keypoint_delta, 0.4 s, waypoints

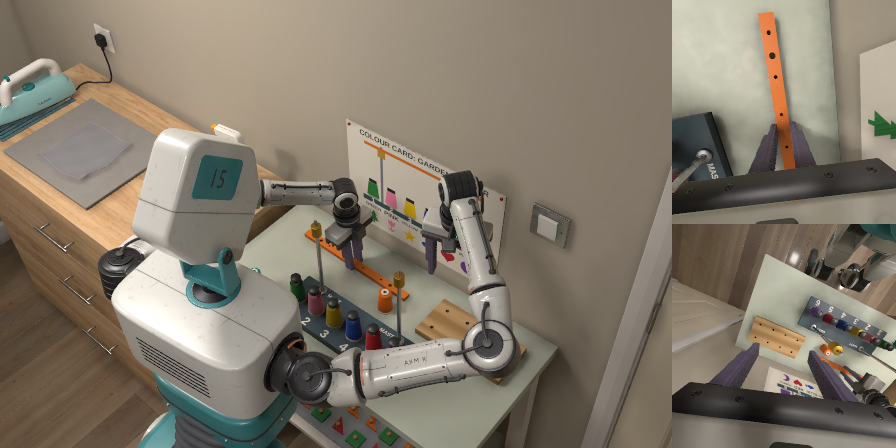R 177 1228 1074, 3 100 8, -90 -1 44, 90. L -40 1539 1404, 5 100 5, 69 -7 72, 22. Base. Camera 1554, -4 70 71, 100 6 0

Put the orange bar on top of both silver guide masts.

R500500500 L501492500483502484513498516 B499500500
